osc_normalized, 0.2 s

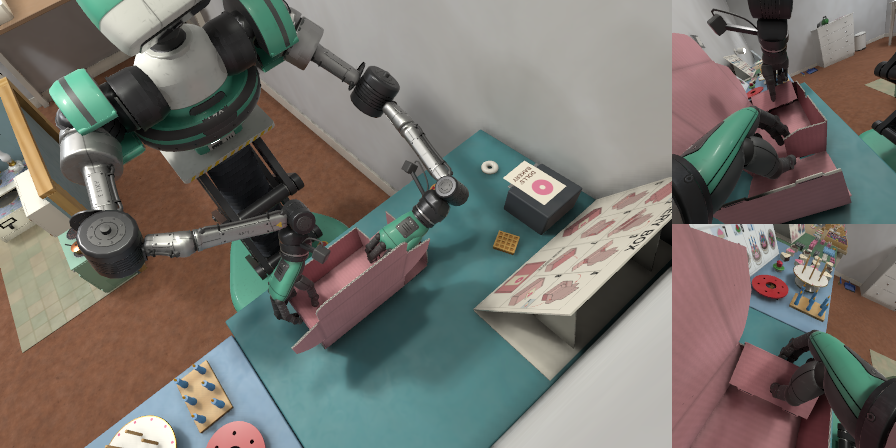R 514 -101 804, 32 6 -95, 1 -100 -6, 33, tips 15 22 125, 24 70 126, 6 70 125, -10 41 63, -21 39 57. L 507 118 790, -30 -33 -90, -6 94 -32, 23, tips 15 -28 125, 24 -66 126, 6 -66 126, -10 -40 66, -21 -39 59. Camera 921 -145 1633, -53 23 -82, 60 78 -17

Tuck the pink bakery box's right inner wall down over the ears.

[0.000, 0.000, 0.000, 0.000, 0.000, 0.000, 0.35, 0.000, 0.000, 0.000, 0.000, 0.000, 0.000, 0.008, 0.002, 0.000, 0.000, 0.000, 0.000, -0.001, -0.002, 0.007, -0.026, 0.002, -0.025, 0.000, 0.000, 0.000, 0.53, 0.000, 0.000, 0.000, 0.000, 0.000, 0.000, 0.000, 0.000, 0.000, 0.000, 0.000, 0.000, 0.000, 0.000, 0.000]
